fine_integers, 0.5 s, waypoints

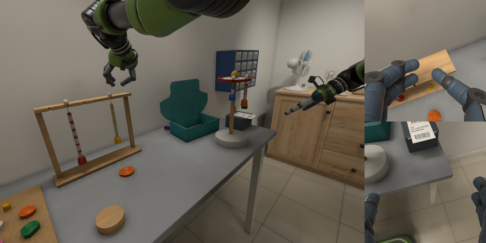R 330 -440 168, 70 -13 -70, -19 -98 0, 126, tips 0 -75 146, 12 74 147, -12 74 147. L 806 136 323, 71 -5 -71, -36 -89 -29, 17, tips 0 18 145, 12 -17 147, -12 -17 147. Base. Camera 171 430 396, 67 -66 -35, -71 -70 -4
32975,-43983,16817,28234,-2692,11762,12610,0,-7487,14558,1152,7365,14673,-1152,7365,14673,80570,13646,32303,-26991,6874,-11397,1724,0,1757,14510,1152,-1669,14655,-1152,-1684,14698,0,0,0

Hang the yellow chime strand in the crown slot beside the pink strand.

32977,-43959,16825,28228,-2691,11762,12610,0,-7483,14560,1151,7360,14675,-1152,7360,14675,82176,16829,28836,-27081,6369,-11277,1764,0,1765,14506,1151,-1673,14713,-1152,-1666,14698,4,-6,-1
